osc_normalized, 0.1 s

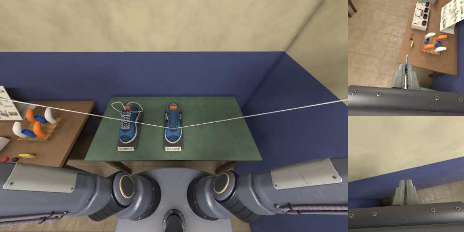R 278 -633 630, -9 -63 -77, -99 14 0, 3. L 282 620 614, -9 63 -77, 99 15 0, 4. Base. Head 0 54. Camera 45 0 803, 59 0 -81, 0 -100 0

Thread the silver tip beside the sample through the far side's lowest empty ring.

[0.053, 0.035, -0.165, 0.070, -0.024, -0.062, 1.00, 0.051, -0.139, -0.043, -0.043, -0.045, 0.098, 1.00, 0.000, 0.000, 0.000, 0.000, 0.000]
